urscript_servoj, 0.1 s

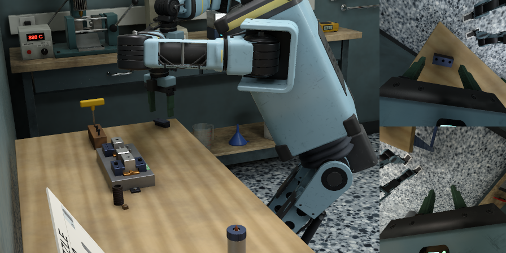R joints 136 55 -102 117 -77 90 -5, 442 -257 165, 0 -1 -100, 91 -42 0, 39. L joints 119 11 -100 102 -89 80 -32, 416 -20 55, 0 0 -100, -83 55 0, 82. Torso joints 417. Base. Camera -73 1671 587, 21 -92 -32, -98 -21 -4
servoj([2.3739, 0.9615, -1.7726, 2.0353, -1.3524, 1.5684, -0.0825]) # right
rq_move(165) # right
servoj([2.0726, 0.1860, -1.7382, 1.7854, -1.5501, 1.4042, -0.5652]) # left
rq_move(65) # left
set_torso([0.417])
set_base([0.000, 0.000, 0.0000])

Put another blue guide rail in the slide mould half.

servoj([2.0647, 0.1896, -1.7448, 1.7887, -1.5606, 1.3974, -0.5649]) # left
set_base([0.000, 0.000, 0.0002])
